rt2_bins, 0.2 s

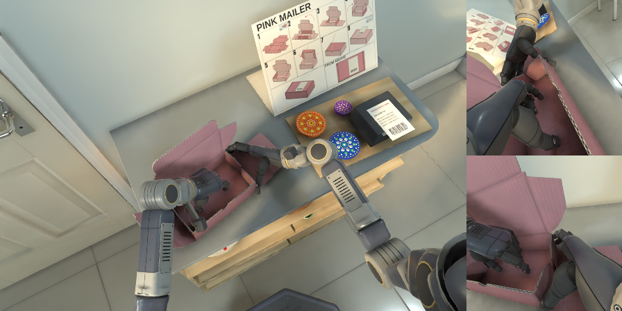R 524 -70 34, -12 81 -57, 99 16 1, 96, tips -4 -15 117, 21 132 105, 4 129 111, -12 131 104, -33 123 87. L 508 25 16, 2 1 -100, -23 97 0, 52, tips 15 -1 124, 14 -92 124, 6 -43 74, -10 -41 66, -22 -39 59. Base. Camera 166 83 915, 43 -17 -89, -46 -89 -6

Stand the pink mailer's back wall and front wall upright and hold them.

0 128 128 128 128 128 128 0 128 128 128 128 128 128 128 127 130 128 128 128 128 130 127 128 128 128 128 128 128 156 128 128 128 128 128 128 128 128 128 128 128 128 128 128 128 128 128 128
